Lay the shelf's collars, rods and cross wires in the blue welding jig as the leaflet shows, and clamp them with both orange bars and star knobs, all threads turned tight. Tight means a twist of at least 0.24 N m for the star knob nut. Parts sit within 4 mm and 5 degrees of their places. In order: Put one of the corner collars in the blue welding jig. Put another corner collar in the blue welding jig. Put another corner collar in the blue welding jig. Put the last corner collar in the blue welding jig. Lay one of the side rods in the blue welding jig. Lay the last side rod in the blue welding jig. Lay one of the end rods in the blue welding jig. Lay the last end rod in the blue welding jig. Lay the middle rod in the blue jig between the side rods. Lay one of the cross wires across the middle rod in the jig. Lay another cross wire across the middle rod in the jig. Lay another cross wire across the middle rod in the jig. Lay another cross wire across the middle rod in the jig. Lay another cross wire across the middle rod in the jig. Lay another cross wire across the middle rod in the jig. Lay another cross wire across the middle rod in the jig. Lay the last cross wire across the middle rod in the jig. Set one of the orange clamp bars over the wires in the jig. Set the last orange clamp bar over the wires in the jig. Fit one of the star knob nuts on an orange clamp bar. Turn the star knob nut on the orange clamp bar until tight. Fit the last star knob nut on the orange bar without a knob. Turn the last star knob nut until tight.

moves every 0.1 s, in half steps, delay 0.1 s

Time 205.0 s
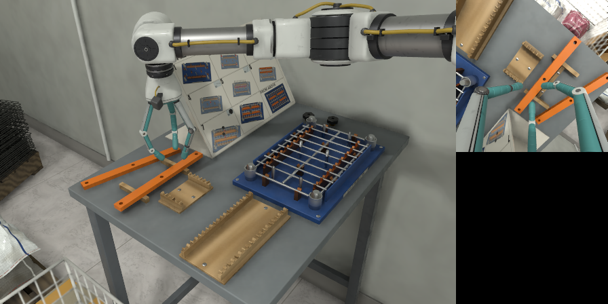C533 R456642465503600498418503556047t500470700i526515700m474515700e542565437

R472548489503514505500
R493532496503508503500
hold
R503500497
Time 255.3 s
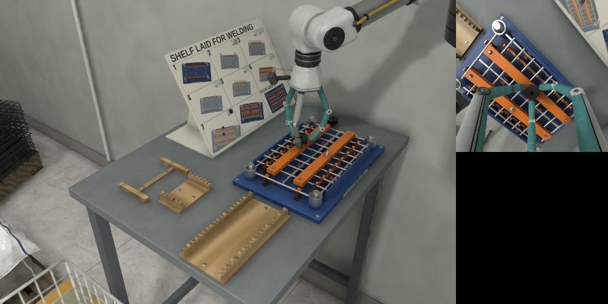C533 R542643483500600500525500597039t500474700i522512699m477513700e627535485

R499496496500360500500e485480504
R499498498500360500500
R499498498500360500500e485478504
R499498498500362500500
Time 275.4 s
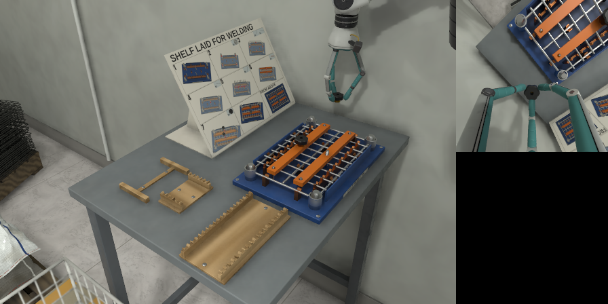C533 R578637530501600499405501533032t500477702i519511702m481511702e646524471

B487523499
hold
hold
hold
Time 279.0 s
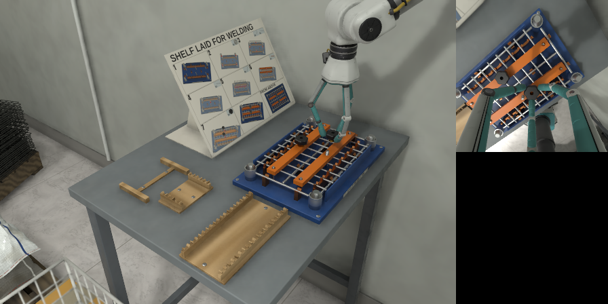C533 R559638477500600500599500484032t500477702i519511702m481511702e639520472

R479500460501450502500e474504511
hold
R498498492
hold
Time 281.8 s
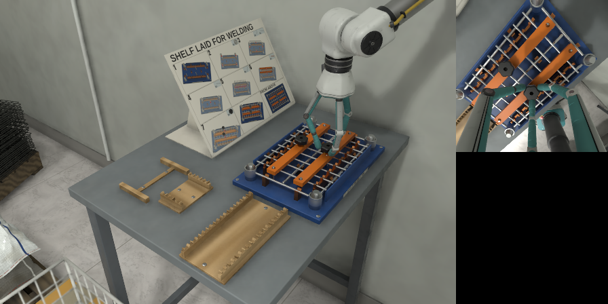C533 R556642471500600500579500439031t500477702i519510702m481511702e638526474

R499500498502644499500
R499500498500646500500e508534500
R499500498500646500500e510536499
R499498498500646500500e514538498
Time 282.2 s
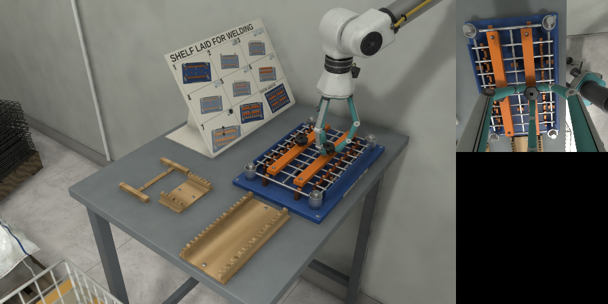C533 R556642471500600500506500400031t500478702i518510702m481512702e641531473

R499498498500646500500e512534499
R499498498502646499500e506538498
R499500498502646499500
R499500498502646499500e508540498
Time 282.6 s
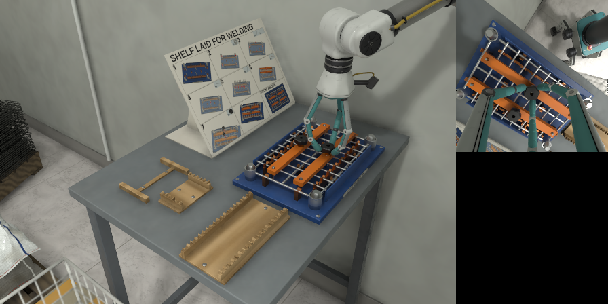C533 R556642471500600500428500431031t500478702i519510702m481513702e643537473

R499498498500646500500
R499500498500646500500e510540497
R499500498500644500500e506542498
R499500498500644500500e507548494
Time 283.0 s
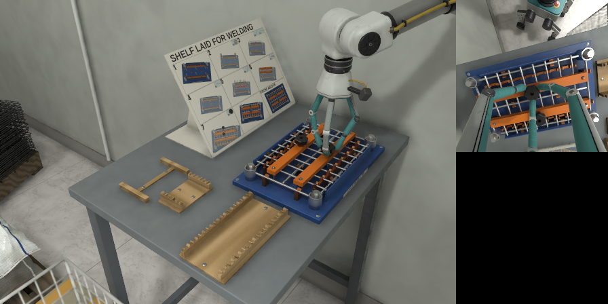C533 R556642471500600500400500509031t500479702i519510702m481513702e645543472

R502498499500646500500e508546492
R502498499500646500500
R501498498502646499500e498520499
R501500498502646499500e496508501
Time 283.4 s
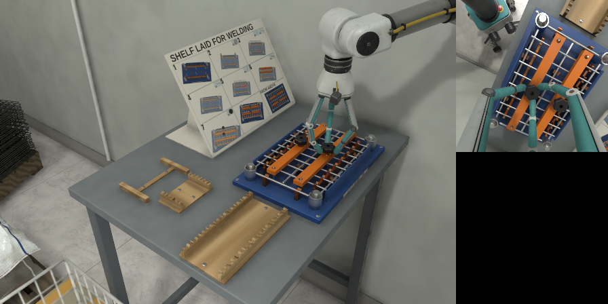C533 R556642471500600500442500581031t500478702i520510702m482512702e646549471

R499500498502646499500
R501498498500646500500e495496503
R501498498500646500500
R501498498500644500500
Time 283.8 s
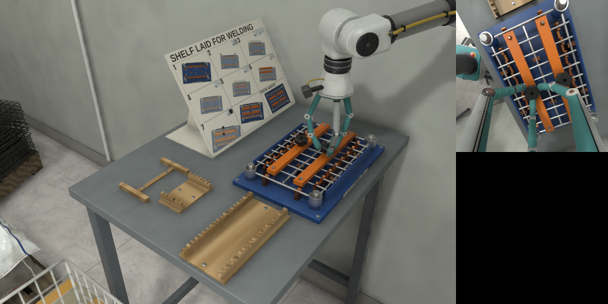C533 R556642471500600500524500597031t500478702i520510702m482512702e646549471

R499498498502638499500e501528496
R501498498502598499500
hold
R501500498500516500500
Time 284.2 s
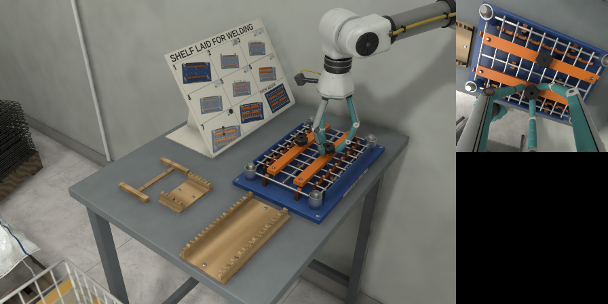C533 R556642471500600500582500557031t500478702i520509702m482511702e647553470

R499498498
hold
Rt500503499i495499499m503497499
R499498498500496500500t500501500i498500500m501499500
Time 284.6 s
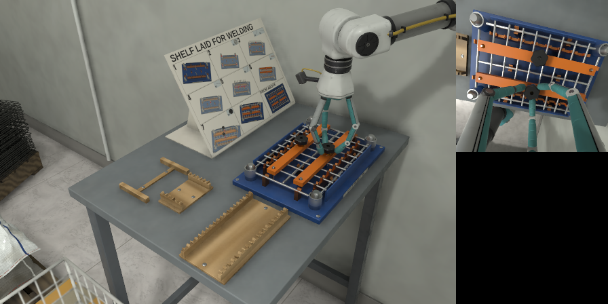C533 R556642471500600500584500554031t500477702i520509702m482511702e647553470

R499498498500492500500t500499500i501500500m499500500
R499498498500482500500t500499500i501501500m499501500
R499498498500470500500t500498500i502501500m498501500
R499498496500448500500t500498500i502501500m498501500e493488506
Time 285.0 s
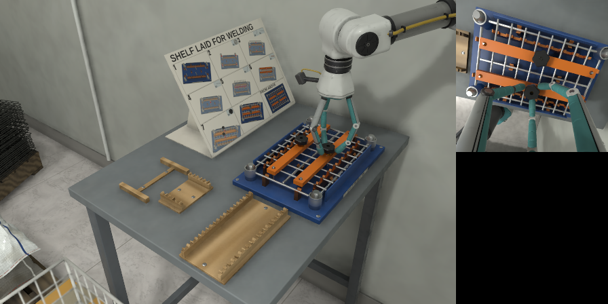C533 R556642471500600500579500562035t500475702i521510702m481512702e647552470

R499498496500424500500t500496499i504503499m496502499
R499498496500398500500t500496498i504504498m495502498e488474509
R499498498500378500500t500498498i502502498m497501498e488468509
R499498498500366500500t500501499i499501499m499500499
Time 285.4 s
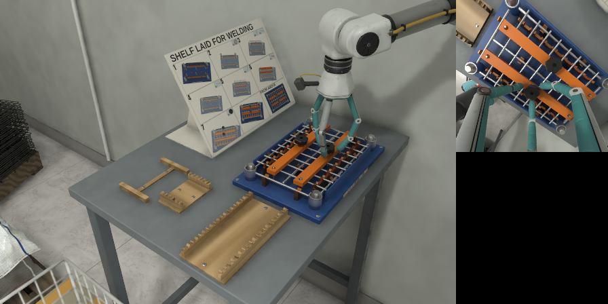C533 R556642471501600500536500593044t500471700i525514701m476514700e646547471

R499498498500362500500t500502499i498500499m501499499e490464509
R499498498500362500500e486468508
R499498496500362500500
R499498496500360500500e487466507
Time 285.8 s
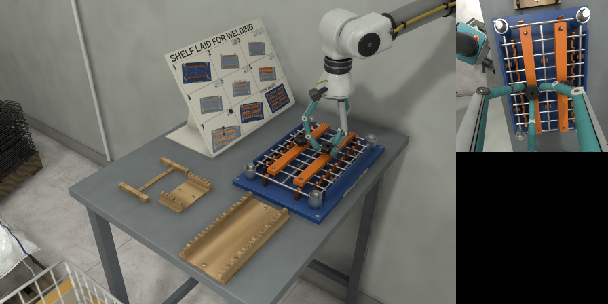C533 R556642471500600500457500590040t500473699i523513700m477513700e644541472

R499498496500360500500e481468507
R499498498498360501500e485470506
R499498498499360498500e481472507
R499498498499360498500
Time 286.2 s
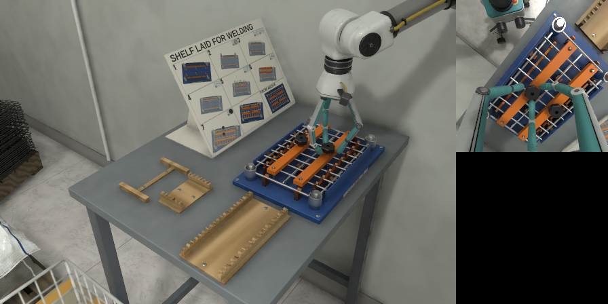C533 R556642471500600500404500529040t500473699i523513700m477513699e642535473

R501498496500360500500e481470505
R499496498498362501500e485470504
R499498498498362501500e483474505
R499498498500362500500e481474505
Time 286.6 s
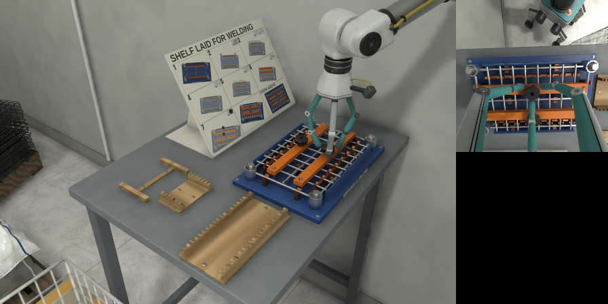C533 R556642471500600500414500449040t500473699i523513700m477513699e640530474

R499498498500360500500e483474505
R499498496500360500500
R499498498500360500500e478474504
R499498498500360500500e480476503
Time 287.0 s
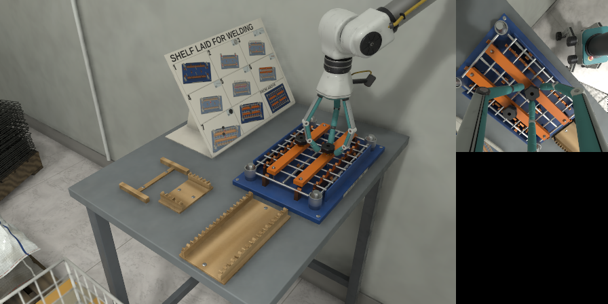C533 R556642471501600500479500402040t500473699i523513700m477513699e637524474

R499498498500360500500
R501498498500360500500e482476503
R501498496500360500500
R499498496500362500500e482480503
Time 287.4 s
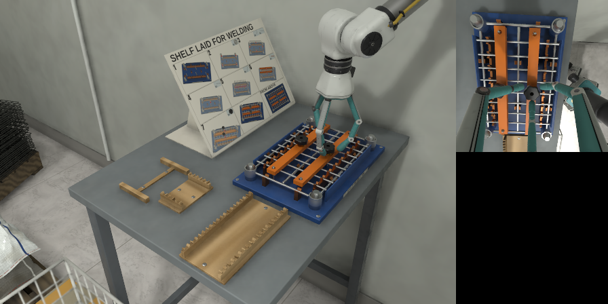C533 R556642471501600500558500418040t500473699i523513700m477513699e634520474

R499498496500368500500
R499498498500406500500e488490501
hold
hold
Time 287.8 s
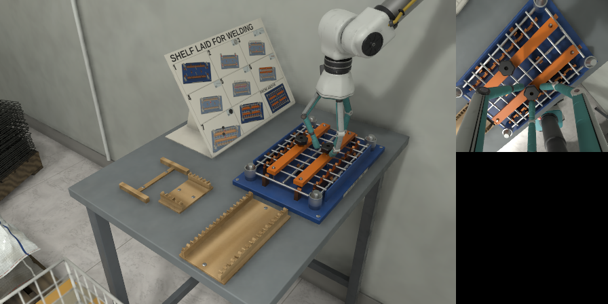C533 R556642471501600500594500466040t500473699i523513700m477513699e632517474

hold
R499498498500500500500
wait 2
R501498496500506500500t500503500i497498500m502499500
R501498496500512500500t500505500i495497500m504498500
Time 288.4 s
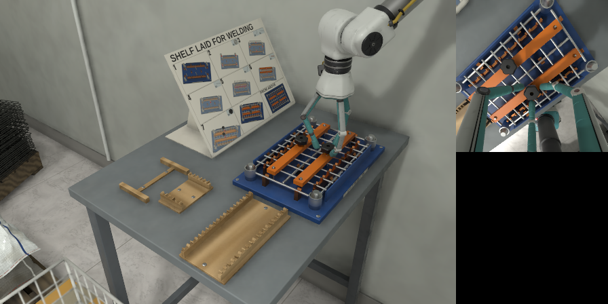C533 R556642471501600500594500467040t500473699i523513700m477513699e632517474

R501498498500524500500
R499498498500534500500t500501500i495497500m504498500
R499498498500552500500t500499500i499500500m504497500e503514503
R499498498500570500500t500503499i497499499m503498499
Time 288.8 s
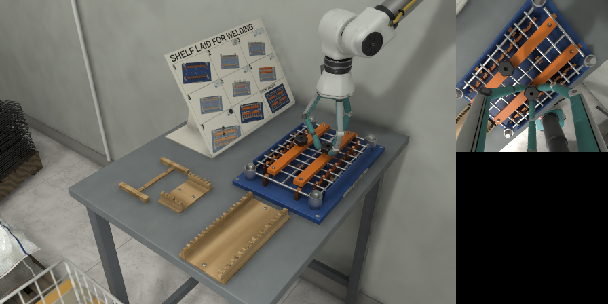C533 R556642471500600500589499453032t500477700i519510700m481512700e632517474

R499498498502596499500t500509498i490495497m509494497e509524504
R499498498502618499500t500511497i486493495m512492495
R499498498502632499500e513532503
R499498498500638500500m512491496
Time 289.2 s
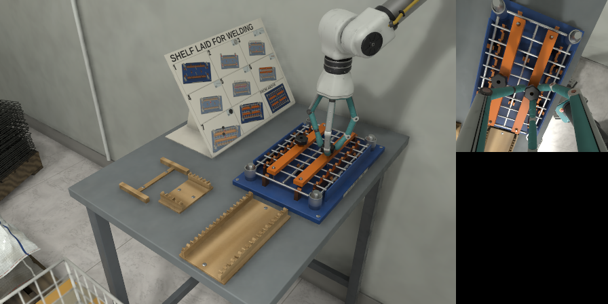C533 R556642471501600500549500413030t500478699i518510699m482512699e635521474

R499498498500640500500m511491496e513534501
R499498498500640500500e513532501
R499498498502640499500e513534501
R501496498502640499500
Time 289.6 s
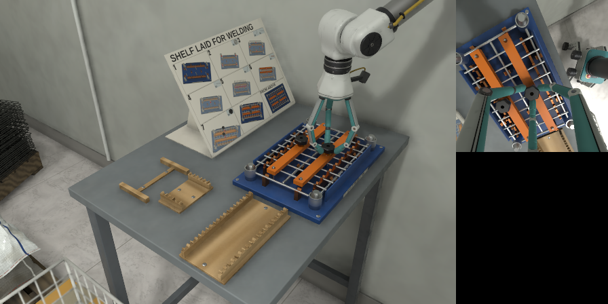C533 R556643471500600500469500405029t500479699i518510699m482512699e638526474

R501498498502638499500e515532500
R499498498500638500500
R501498498500638500500t500510497i485492495m513489495e512536499
R502498499500640500500t500508498i487493496m511491496e508534498
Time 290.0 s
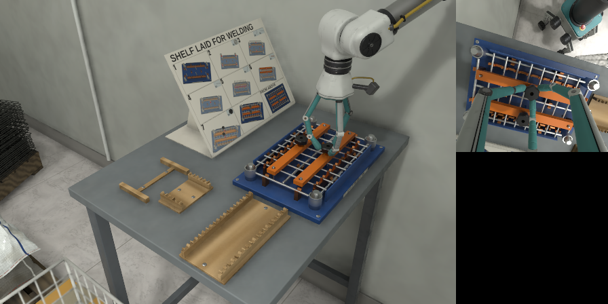C533 R556643471500600500409500457029t500479699i518510699m482512699e640531474

R501498498502640499500t500509497i486493495m512490495e510540497
R501496498502640499500t500510497i484492494m514489494
R501496498502640499500t500512497i482491494m516488494e508536498
R501498498500640500500i481490493m517487493
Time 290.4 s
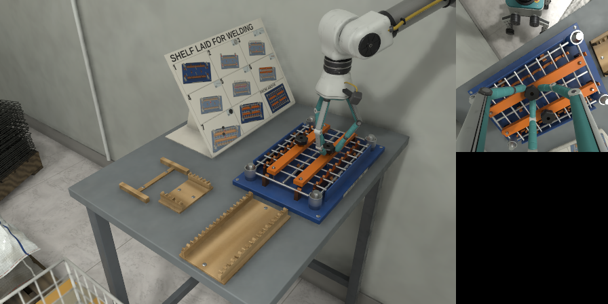C533 R556643471500600500407500538029t500479699i518510699m483512699e642537473

R501498498500640500500e514538496
R501498498500638500500t500512496e509538496
R501498498502638499500i482491494e512542497
R501498498502640499500
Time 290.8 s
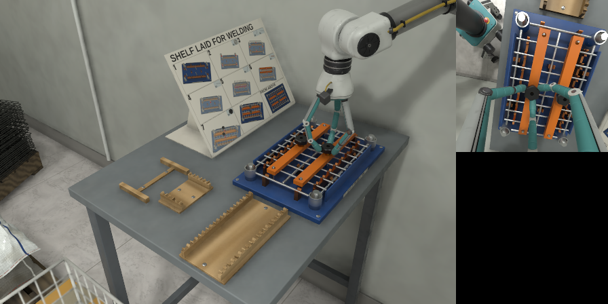C533 R556643471500600500465500594029t500479699i518510699m483512699e644543472

R501496498502640499500e509540494
R501496498500640500500i481491493m516488494
R501498498500638500500e506546492
R501498498500632500500
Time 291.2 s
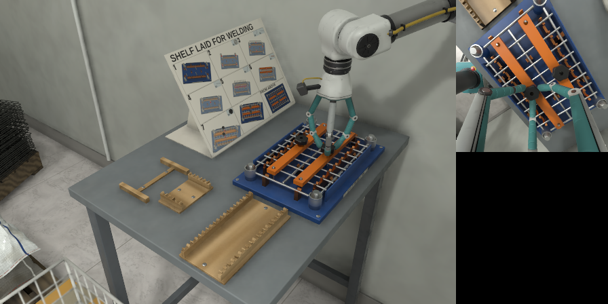C533 R556643471500600500545500589029t500478699i518510699m483512699e646549471

R501496496500594500500
hold
R501496496502516499500
hold
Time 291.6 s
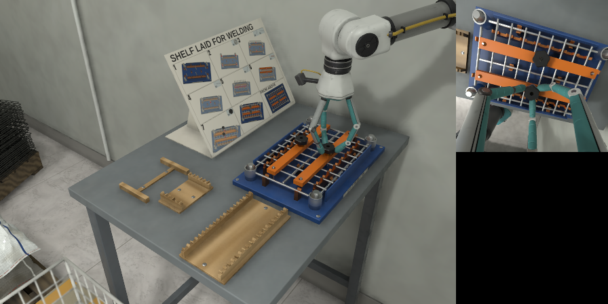C533 R556643471500600500583500556029t500478699i518510699m483511699e647552470

Ri481493494
hold
Rt500510498i485495496m512491496
R501496496500494500500t500503499i495498499m504497499e496506501
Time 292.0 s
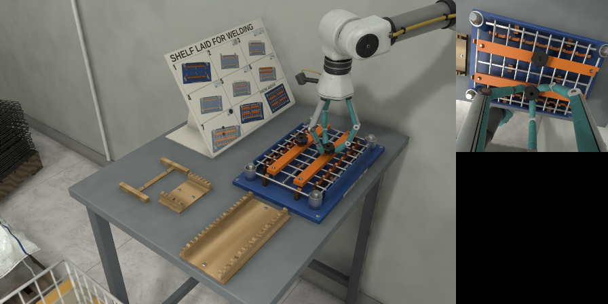C533 R556643471500600500584499555029t500478699i518510699m483511699e647552470

R501496496500490500500t500499500i501500500m499500500
R501498498500480500500t500499500m499501500
R499498498500470500500t500498500i501501500m498501500
R499498498500446500500t500498500i501501500m498501500e493484506
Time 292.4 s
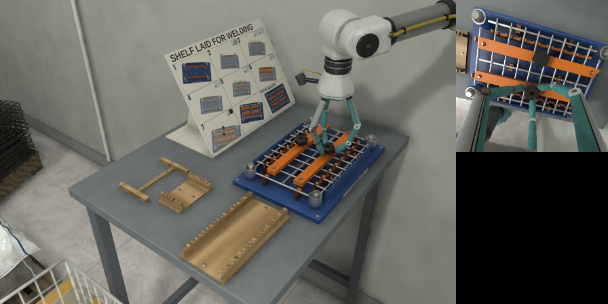C533 R557643471500600500580499561033t500476699i520511700m482512699e647552470

R499498496500424500500e491482506
R499498496500398500500t500500499e488474509
R499498496498378501500t500501500i502501500m498501500e486470510
R499498498498366499500
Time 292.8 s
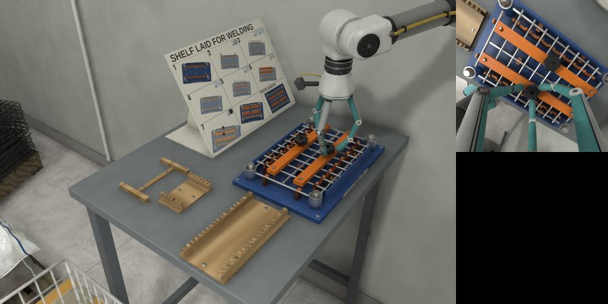C533 R557643471500600501544499590036t500475698i521512700m480513699e646547471

R498496499498362501500e488462509
R499498498500360500500t500499501e482466509
R499498498500360500500e487470507
R499498498500360500500t500499500
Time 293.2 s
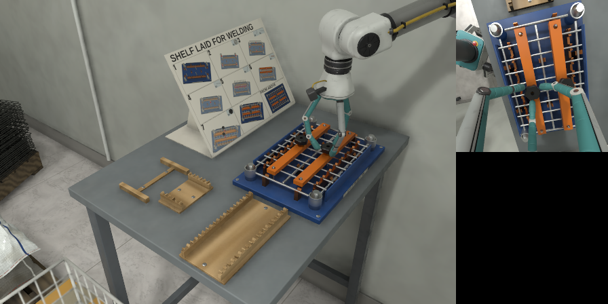C533 R556643471500600500464500593038t500475699i522513700m478514699e644541472

R499498498500362500500m499499500e481470507
R499498498500362500500
R499498498500360500500e487470505
R499498498500360500500e485468506
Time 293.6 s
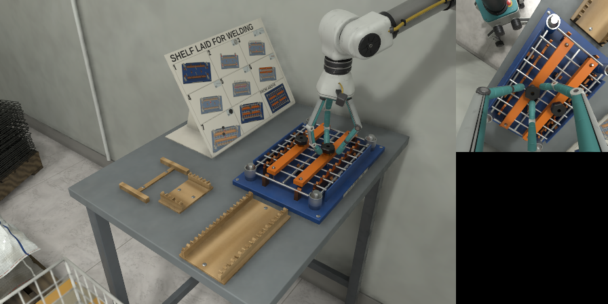C533 R556643471500600500407500537039t500474699i522513700m477513699e642535473

R499498496500360500500e481474505
R499498496499362498500e483472506
R499498496499360498500
R499496498499360498500e481472505
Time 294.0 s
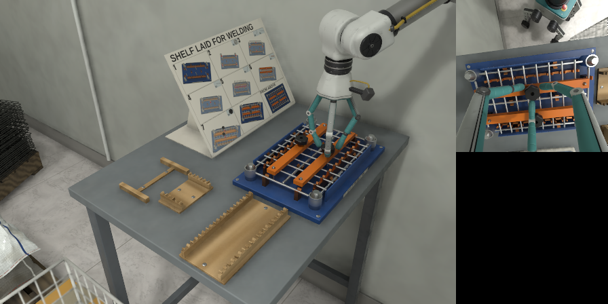C533 R556643471500600500410501457039t500474699i522513700m477513699e639529474

R499498498500360500500
R499498498498362501500e486478504
R499498498498362501500
R499498498500360500500e482478503
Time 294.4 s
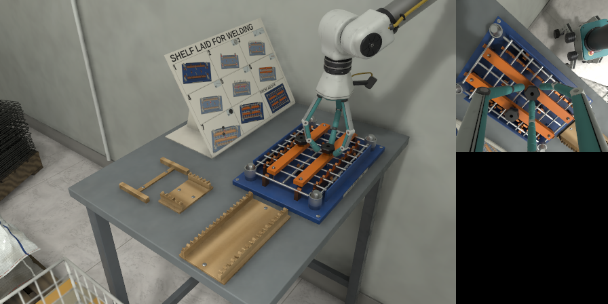C533 R556643471501600500470500405039t500474699i522513700m477513699e637524474

R499498498500360500500
R499498496500360500500e482478503
R499496496500360500500e482478503
R501498498500360500500
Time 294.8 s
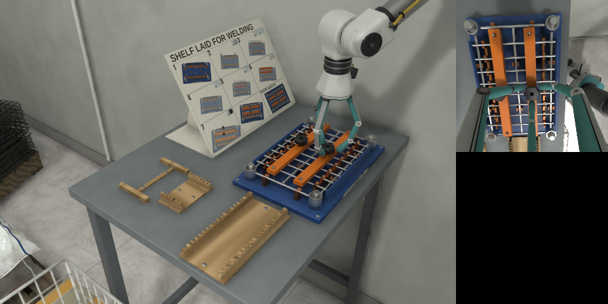C533 R556643471501600500550500414039t500474699i522513700m477513699e634520474

R501498498500368500500e480478501
R501498498500406500500
hold
hold
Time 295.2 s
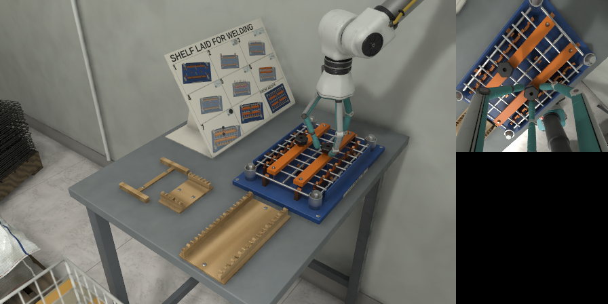C533 R556643471501600500594500466039t500474699i522513700m477513699e632516474

hold
hold
R499498498500506500500t500502500i497498499m502499500
R499498498500512500500t500504500i495497499m504498500
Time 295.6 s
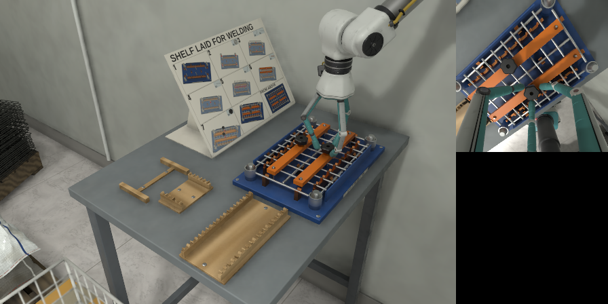C533 R556643471500600500595500468038t500475699i522512700m478513699e632516474

R499498498500524500500t500504500m504498500
R499498496500536500500t500504500i496498500m504498500e503512503
R499498496500552500500t500501500i499500500m502499500
R501498498500570500500t500506498i492497497m507495497e507520502
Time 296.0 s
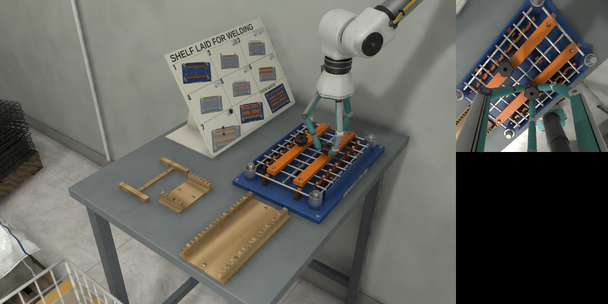C533 R556643471500600500587500451032t500477700i520510700m481512700e632517474

R501498498500596500500t500511497i485493495m513491495
R499498498502618499500t500514496i481491494m516489494e511528503
R499498498502632499500i483492494
R499498498502638499500e513534503
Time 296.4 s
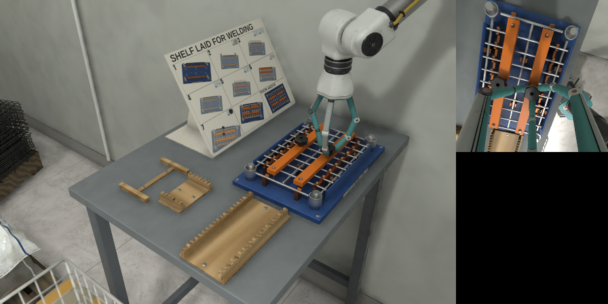C533 R556643471500600500541500409029t500479699i518510699m482511699e635521474

R499498498500640500500t500512496m516489494
R499498498500640500500i483491494e513534501
R501498498500640500500e515534500
R499498498500640500500
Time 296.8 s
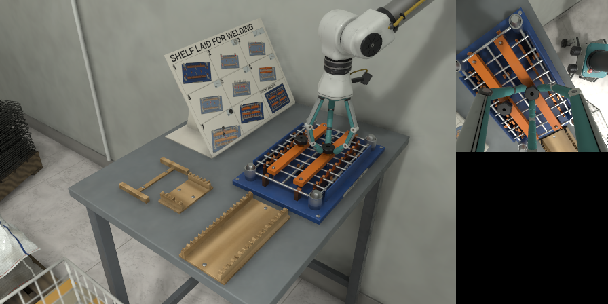C533 R556643471500600500461500408029t500479699i518510699m482511699e637526474

R499498498502640499500e511534501
R499498498502638499500
R499498498502638499500e510538499
R501498498500640500500
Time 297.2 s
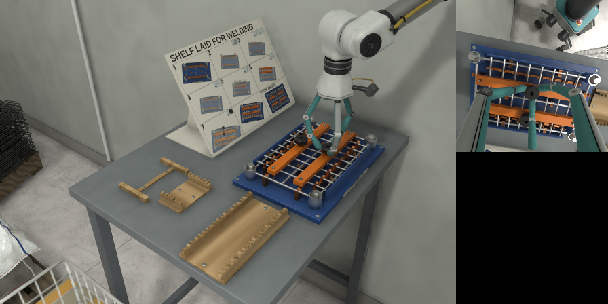C533 R556643471500600500406501466029t500479699i518510699m482511699e640531474

R501498498500640500500e510540497
R501498498500640500500
R501498498500640500500e512536497
R501498498502640499500e510536497
